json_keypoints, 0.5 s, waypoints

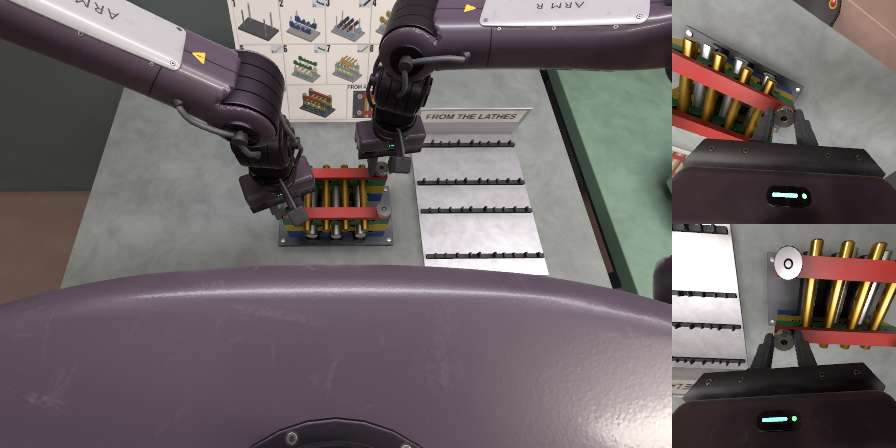R 452 -91 134, 0 0 -100, -14 99 0, 29. L 361 93 132, -1 0 -100, -38 92 0, 29. Base. Head 0 68. Camera 114 1 673, 37 0 -93, 0 -100 0
{"right": {"points": [452.0, -90.9, 254.0, 455.5, -115.0, 134.0, 448.5, -66.6, 134.0]}, "left": {"points": [361.7, 93.0, 252.3, 351.5, 115.5, 132.4, 370.2, 70.2, 132.3]}, "base": [0.0, 0.0, 0.000], "head": [-0.001, 1.185]}

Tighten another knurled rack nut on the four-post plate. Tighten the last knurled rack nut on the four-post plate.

{"right": {"points": [451.0, -91.4, 255.1, 455.6, -123.0, 135.1, 446.2, -59.8, 135.1]}, "left": {"points": [361.1, 92.2, 252.4, 348.1, 121.4, 132.4, 372.6, 62.3, 132.4]}, "base": [0.0, 0.1, 0.000], "head": [-0.001, 1.182]}
